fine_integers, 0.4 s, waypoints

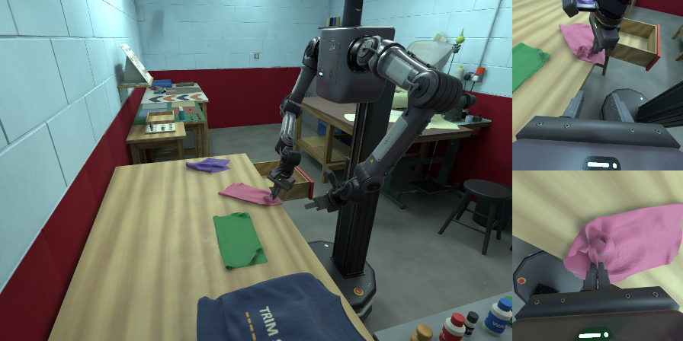R 358 47 818, 28 -20 -94, 64 -69 34, 2. L 263 257 888, 27 -74 -62, -94 -35 0, 50. Base. Camera 689 1115 1463, -21 -88 -42, -97 23 0
35811,4653,81841,26349,10490,2783,225,26260,25693,88764,20110,-13948,9743,4994,0,0,0

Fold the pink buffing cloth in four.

35896,4612,81573,26337,10485,2791,0,26263,25688,88763,20111,-13950,9739,4994,12,-8,-6
